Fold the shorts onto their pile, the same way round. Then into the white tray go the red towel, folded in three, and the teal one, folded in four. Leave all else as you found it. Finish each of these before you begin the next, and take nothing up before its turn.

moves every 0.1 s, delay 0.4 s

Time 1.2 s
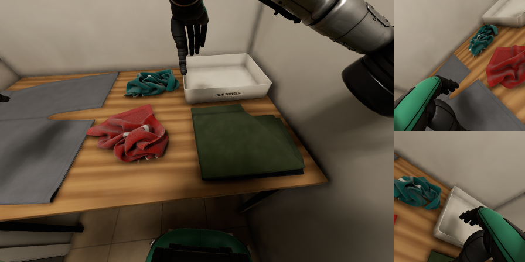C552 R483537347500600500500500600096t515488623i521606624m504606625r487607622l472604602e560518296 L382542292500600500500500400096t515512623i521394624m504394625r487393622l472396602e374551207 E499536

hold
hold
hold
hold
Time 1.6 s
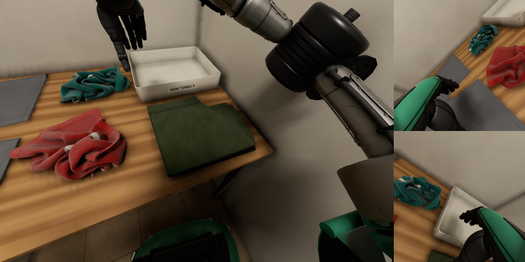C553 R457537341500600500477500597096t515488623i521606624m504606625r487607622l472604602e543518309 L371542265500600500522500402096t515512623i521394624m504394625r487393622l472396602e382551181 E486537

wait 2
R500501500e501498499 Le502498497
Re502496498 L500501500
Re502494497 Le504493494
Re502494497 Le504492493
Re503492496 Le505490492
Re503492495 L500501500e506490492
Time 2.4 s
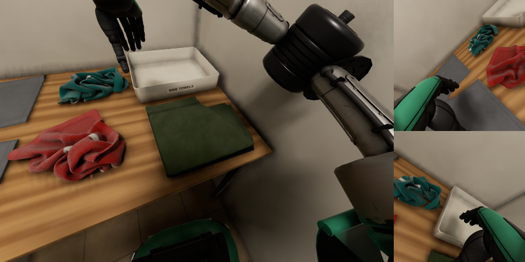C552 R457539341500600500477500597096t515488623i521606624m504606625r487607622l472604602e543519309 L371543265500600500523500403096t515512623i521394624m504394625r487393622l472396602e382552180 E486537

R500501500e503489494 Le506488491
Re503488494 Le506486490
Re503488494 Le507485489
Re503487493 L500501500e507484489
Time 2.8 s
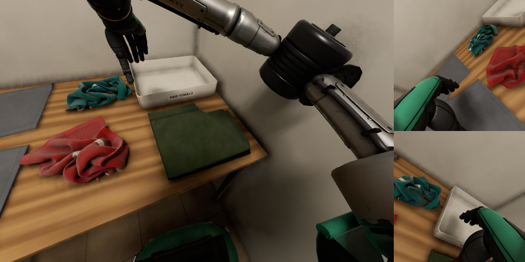C551 R456545344500600500477500597096t515488623i521606624m504606625r487607622l472604602e543522311 L370549268500600500523500403096t515512623i521394624m504394625r487393622l472396602e383554180 E486537

Re502486493 Le507484490
Re502487493 Le506484491
Re502487493 Le506484491
R500500500e502487493 Le506483492
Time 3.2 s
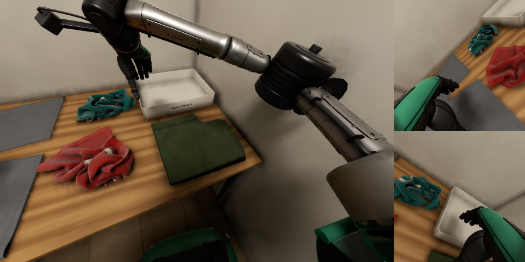C548 R454555349500600500477500597096t515488623i521606624m504606625r487607622l472604602e543527312 L369559272500600500523500403096t515512623i521394624m504394625r487393622l472396602e385559180 E486537

Re501486493 L500500500e505482492
Re501486493 Le505483492
Re501487493 Le505483493
Re500487493 Le505482493
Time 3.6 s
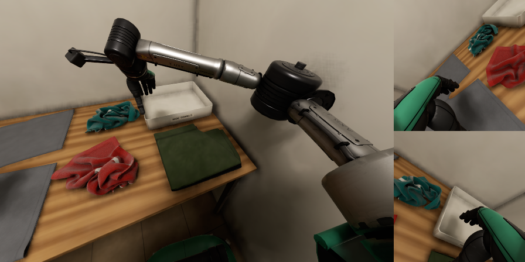C546 R453566353500600500476500597096t515488623i521606624m504606625r487607622l472604602e542531314 L368570276501600500523500403096t515512623i521394624m504394625r487393622l472396602e387562181 E486537

Re500486493 Le504482493
Re500487494 Le504483494
Re500488494 Le503483495
R500499500e500488494 Le503483496
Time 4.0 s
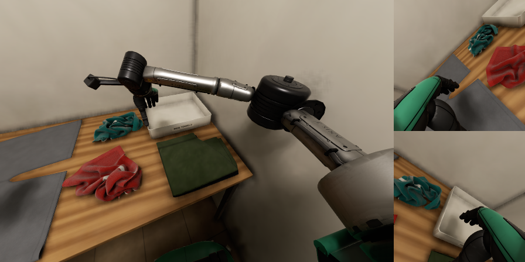C543 R452576357500600500476500597096t515488623i521606624m504606625r487607622l472604602e542536315 L367581280501600500523500403096t515512623i521394624m504394625r487393622l472396602e388565181 E486537

Re499488494 Le503483496
Re499487494 L500499500500500501500e503483496
R500499499e499488495 Le503484497
Re499491496 L500499499500500500500e502488498
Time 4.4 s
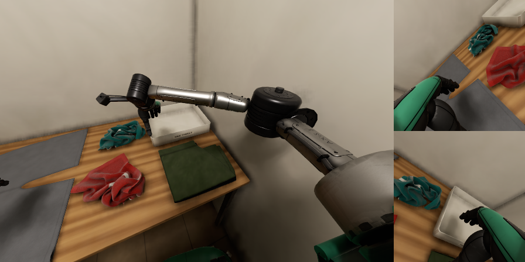C541 R451586360500600500476500597096t515488623i521606624m504606625r487607622l472604602e540540316 L366590284501600500523500403096t515512623i521394624m504394625r487393622l472396602e389567182 E486537

Re500494497 Le502492498
hold
Re500497499 Le500496500
hold
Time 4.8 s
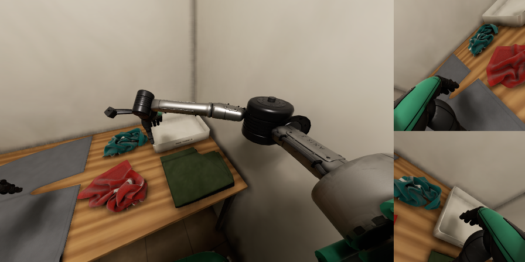C540 R450594363500600500476500597096t515488623i521606624m504606625r487607622l472604602e539543316 L365599286500600500523500403096t515512623i521394624m504394625r487393622l472396602e389569183 E486537

hold
R501499500 L500499500
hold
hold
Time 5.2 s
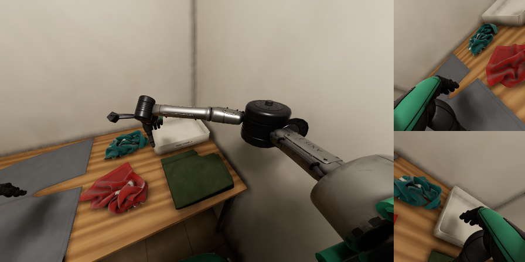C540 R450597363500600500476500597096t515488623i521606624m504606625r487607622l472604602e539544316 L365602287500600500523500403096t515512623i521394624m504394625r487393622l472396602e389569183 E486537

hold
E507500
E525502
E553505
E585509
R500499500 E615512
E638514
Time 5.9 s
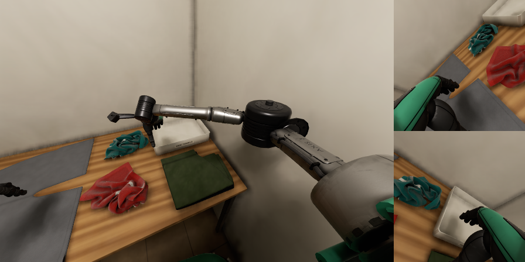C540 R451597364500600500477500597096t515488623i521606624m504606625r487607622l472604602e539544316 L365602288500600500523500403096t515512623i521394624m504394625r487393622l472396602e389568183 E486537

E653516
E658517
E654516
E641515
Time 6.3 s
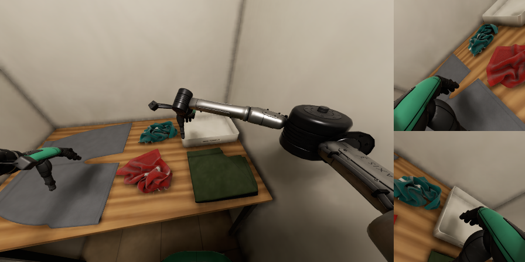C541 R493596372500600500507500600096t515488623i521606624m504606625r487607622l472604602e563543300 L389601325500600500493500400096t515512623i521394624m504394625r487393622l472396602e380568218 E503539

E619512
E590509
E556506
hold
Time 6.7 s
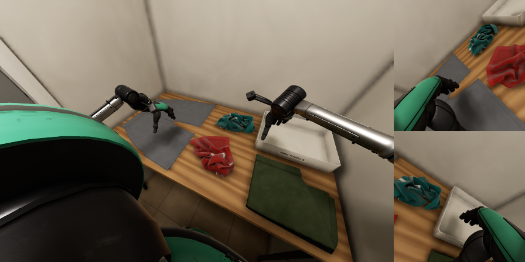C545 R581595346500600500567500575096t515488623i521606624m504606625r487607622l472604602e592542246 L470600373500600500433500426096t515512623i521394624m504394625r487393622l472396602e397567294 E541543

hold
hold
hold
hold
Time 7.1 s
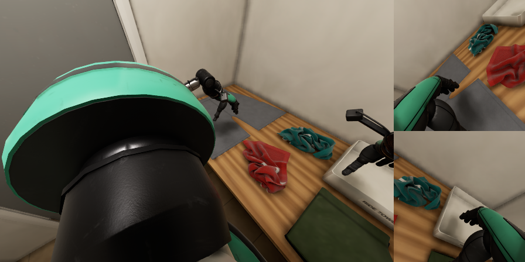C546 R622595300500600500592500539096t515488623i521606624m504606625r487607622l472604602e589542205 L533599372500600500408500462096t515512623i521394624m504394625r487393622l472396602e434566331 E567546

hold
E499500
E487500
E460502
E426504
E395506
E376508
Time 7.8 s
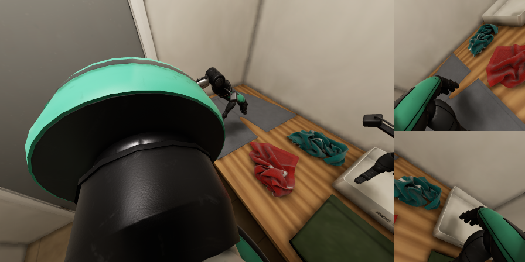C547 R624594295500600500594500535096t515488623i521606624m504606625r487607622l472604602e588541201 L538599370500600500406500465096t515512623i521394624m504394625r487393622l472396602e437566334 E569546

E372508
E383507
E410505
E446503
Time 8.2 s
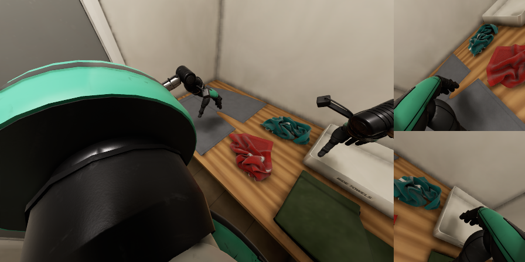C548 R605594325500600500582500558096t515488623i521606624m504606625r487607622l472604602e592541225 L502599376500600500418500443096t515512623i521394624m504394625r487393622l472396602e414566316 E554547

hold
hold
hold
hold
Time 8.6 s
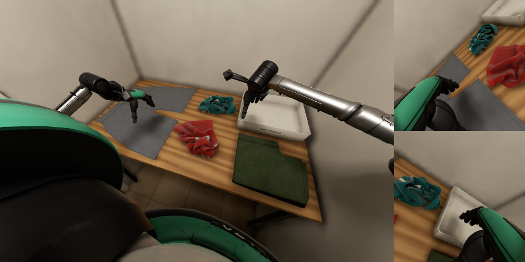C551 R546593366500600500543500590096t515488623i521606624m504606625r487607622l472604602e584540273 L431598361500600500456500410096t515512623i521394624m504394625r487393622l472396602e384565265 E525548

hold
hold
L506501499t500497501i500503501m500503500r500503500l500502501
L513503498500499500500t500493502i500504501m500502500r500506500l500504502
L520505497500498500500t500498500i500501500m500502500r500502500l500501500
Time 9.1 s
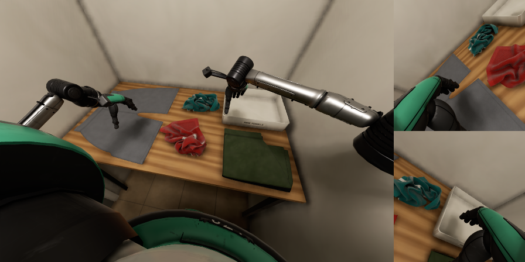C551 R534593370500600500535500594096t515488623i521606624m504606625r487607622l472604602e580540280 L420598354500600500464500407096t515512623i521394624m504394625r487393622l472396602e382565255 E520549

L526506496500497500500t500495500i500505500m500506500r500505500l500503502
L533508495500496500500t500492500i500510500m500512500r500509500l500505503
L536509494501496500500t500487500i500513500m500512500r500512500
L534508494501497500500t500488500i500512500m500512500r500512500l501507503
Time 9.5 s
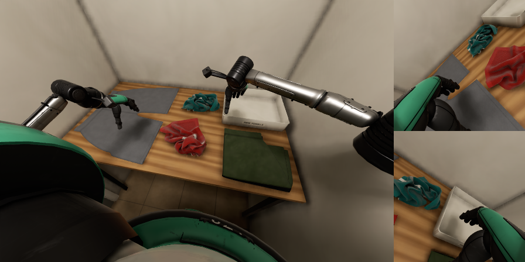C551 R534593370500600500535500594096t515488623i521606624m504606625r487607622l472604602e580540281 L424599354500600500465500406096t515508624i521398625m504396625r488398622l472399604e382565255 E520549

L530507495500497500500t500488500i500513500m500512500r500512500l501510503
L523505497t500487500i500513500m500512500r500512500l500510502
L515504498500498500500t500494500i500505500m500511500r500510500l500510501
L508502498t500497500i500505500m500505500r500505500
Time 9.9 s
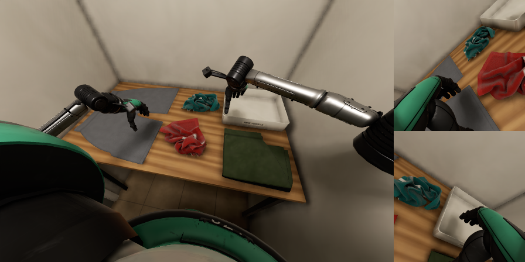C551 R534593370500600500535500594096t515488623i521606624m504606625r487607622l472604602e580540280 L438603351500600500470500404073t515497624i521410625m504408625r488408622l472404606e382565258 E520549

Lt500498500m500503500r500503500l500505500
Lt500497500l500505500
Lt500494500i500503500m500503500
Lt500499500i501500500m500501500
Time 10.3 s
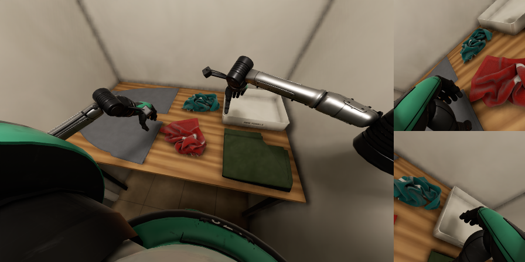C551 R534593370500600500535500594096t515488623i521606624m504606625r487607622l472604602e580540280 L446605350500600500474500404047t515485624i521422625m504423625r488422622l473417609e382565264 E520549

Lt499500500i500499500e507512496
Lt500501500m500499500e516527492
L500500500e523534491
Le526534491
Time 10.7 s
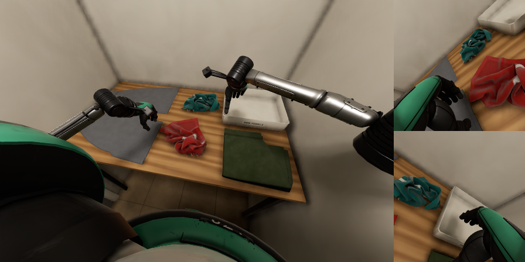C551 R534593370500600500535500594096t515488623i521606624m504606625r487607622l472604602e580540281 L447605350500600500474500404040t515481624i521426625m504426625r488424622l473422609e383565264 E520549

Le529532492
L501500499e531530494
Le533528495
L501500499499500500500e535526496
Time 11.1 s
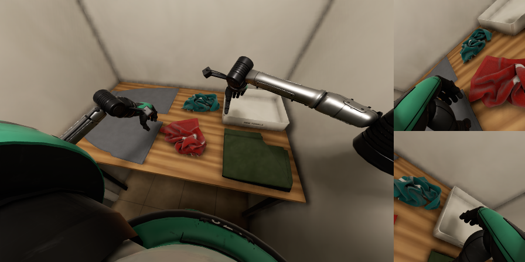C551 R534593370500600500535500594096t515488623i521606624m504606625r487607622l472604602e580540281 L447605350500600500474500404042t515481624i521425625m504425625r488424622l473422609e388575261 E520549

Le526518498
hold
hold
hold
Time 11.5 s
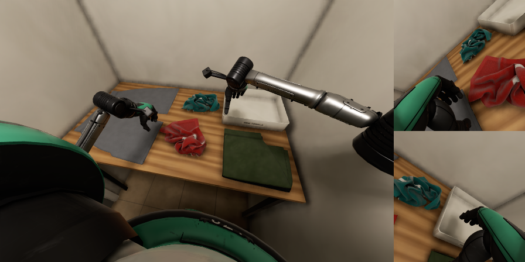C551 R534594370500600500535500594096t515488623i521606624m504606625r487607622l472604602e580540281 L447605350500600500474500404042t515481624i521425625m504425625r488424622l473422609e402588258 E520549

B500501500
L500500500 B500505501
B500512503
B500521506
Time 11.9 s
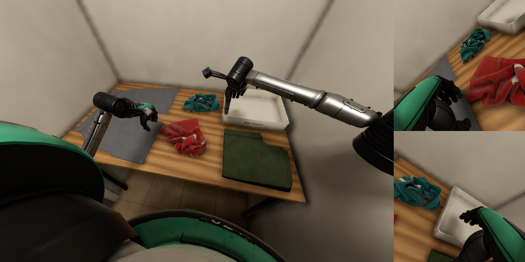C551 R534594370500600500535500594096t515488623i521606624m504606625r487607622l472604602e580540281 L447605350500600500474500404042t515481624i521425625m504425625r488424622l473422609e408593257 E520549

B500529508
B501536510
B501541511
B500546513
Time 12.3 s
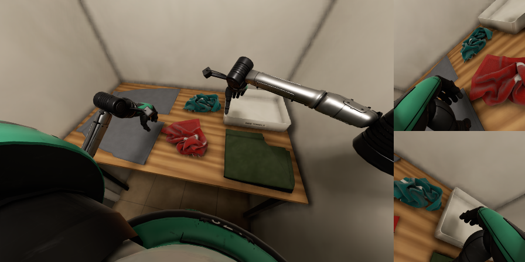C551 R534594370500600500535500594096t515488623i521606624m504606625r487607622l472604602e580540280 L446605350499600500474500404042t515481624i521425625m504425625r488424622l473422609e408592258 E520549

B500550514
B500553514
B500555514
B500556515
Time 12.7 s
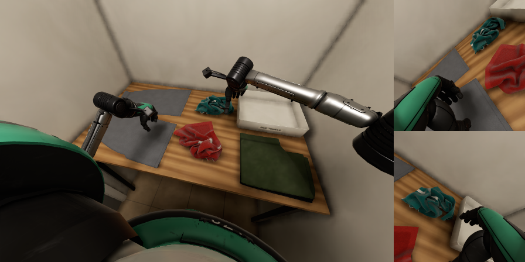C551 R534594370500600500535500594096t515488623i521606624m504606625r487607622l472604602e582540279 L447605350500600500474500404042t515481624i521425625m504425625r488424622l473422609e410592257 E520549

B501557512
B501556512
B500551515
B499546514
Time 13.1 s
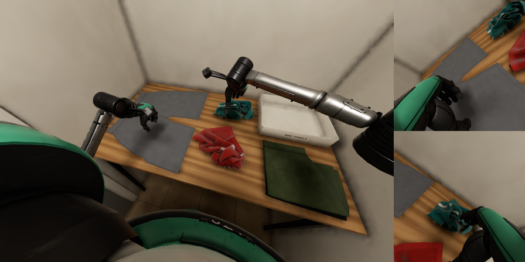C551 R533594369500600500535500594096t515488623i521606624m504606625r487607622l472604602e582541276 L446605349500600499474499404042t515481624i521425625m504425625r488424622l473422609e410593254 E520549

B499540512
B500534510
B501527508
B501520506
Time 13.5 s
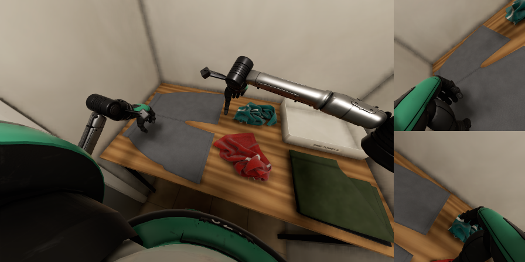C552 R532593365501600500535500594096t515488623i521606624m504606625r487607622l472604602e584540273 L445605345500600500474500403042t515481624i521425625m504425625r488424622l473422609e409592247 E520549

B500512504
B500505502
R502500496
hold
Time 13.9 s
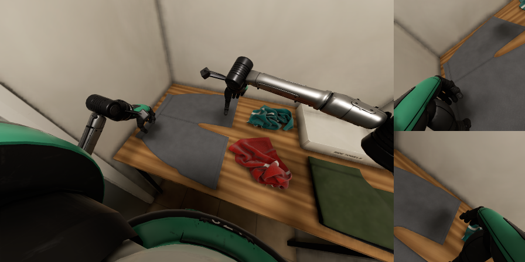C552 R532594364500600500535500594096t515488623i521606624m504606625r487607622l472604602e581539272 L445605344500600499474499403042t515481624i521425625m504425625r488424622l473422609e407592246 E520549

hold
hold
hold
hold
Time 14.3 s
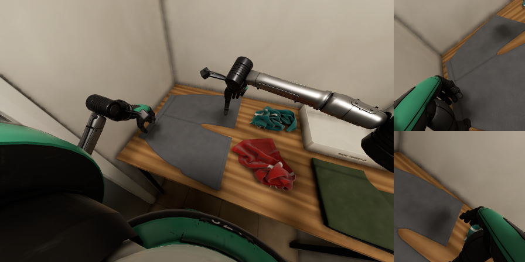C552 R532593364500600500535500594096t515488623i521606624m504606625r487607622l472604602e580540274 L445605344500600500474500404042t515481624i521425625m504425625r488424622l473422609e405592247 E520549

hold
hold
hold
L498500498500500500500 E499499
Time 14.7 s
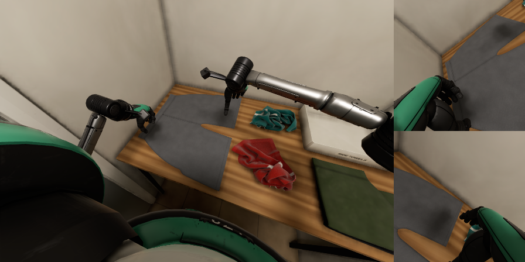C552 R532593364500600500535500594096t515488623i521606624m504606625r487607622l472604602e581540273 L445605344500600500474500403042t515481624i521425625m504425625r488424622l473422609e406592247 E520549

R499500497 E490495
L499501498 E478489
E474487
hold
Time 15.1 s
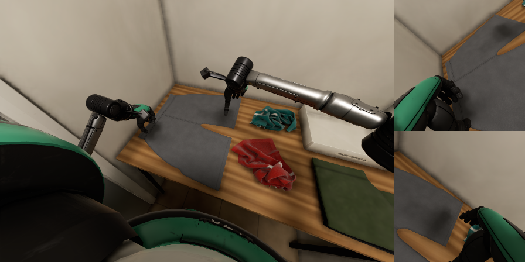C552 R532593364500600500535500594096t515488623i521606624m504606625r487607622l472604602e580540273 L445605344499600500474500403042t515481624i521425625m504425625r488424622l473422609e405592247 E520549

hold
hold
hold
hold
